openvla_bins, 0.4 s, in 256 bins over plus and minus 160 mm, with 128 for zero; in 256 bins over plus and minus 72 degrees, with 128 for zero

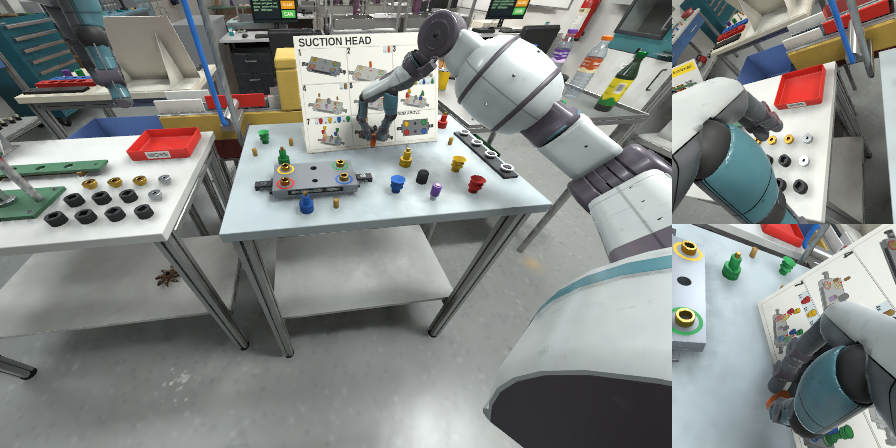R 109 -256 693, 0 71 71, -91 -29 30, 5, tips 22 45 153, 34 69 154, 9 71 154. L -332 -212 367, 0 71 71, 62 55 -55, 119, tips 22 14 152, 30 -130 154, 6 -130 154. Base. Camera 374, 0 -71 -71

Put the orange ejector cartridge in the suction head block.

105 134 111 128 146 147 0 128 128 128 128 128 128 128 128 128 128 128 128 128 128 128 255 128 128 128 128 128 128 128 128 128 128 128 128
